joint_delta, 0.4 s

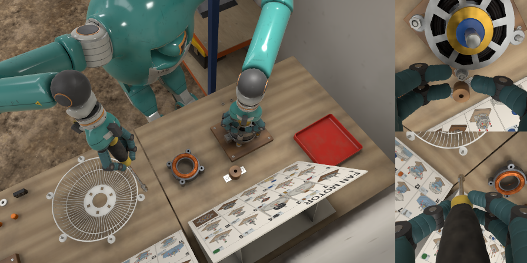R joints 125 112 -71 121 105 -90 -84, 439 -371 261, 35 0 -94, -52 83 -19, 15, tips 0 -17 145, 12 15 146, -12 16 146. L joints 142 32 -109 77 -55 71 99, 531 -33 123, 0 -1 -100, 80 60 -1, 19, tips 0 19 130, 12 -17 130, -12 -18 131. Torso joints 386. Base. Camera 777 -405 930, -37 29 -88, 66 75 -3

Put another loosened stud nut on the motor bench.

R501500501499501498500485t500521490i500484493m500483493 L507495476508512477546501t500500499i500501500m500500500 B500500500
